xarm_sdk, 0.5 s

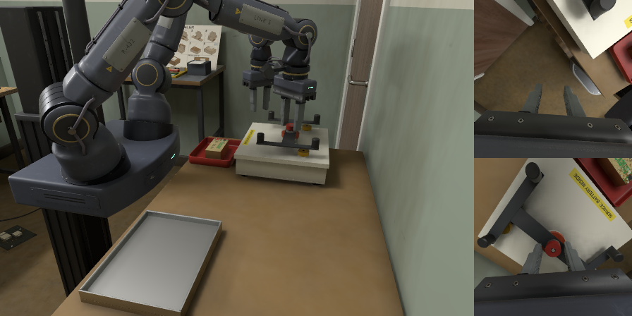R 529 48 966, 0 0 -100, -73 68 0, 38. L 411 259 943, 0 0 -100, -71 -70 0, 38. Base. Camera 572 -795 1254, -20 88 -43, 97 22 1
right.set_servo_cartesian([529.0, 48.1, 966.2, -180.0, -0.1, -133.2])
right.set_gripper_position(294)
left.set_servo_cartesian([410.8, 258.6, 942.7, 179.9, -0.1, -45.6])
left.set_gripper_position(291)
base.move(0.0, 0.0, 0.0)

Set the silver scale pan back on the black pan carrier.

right.set_servo_cartesian([509.8, -9.8, 1012.4, -179.9, -0.2, -114.5])
right.set_gripper_position(194)
left.set_servo_cartesian([409.0, 241.2, 942.4, 179.8, -0.2, -44.2])
left.set_gripper_position(214)
base.move(0.1, 0.1, 0.0)
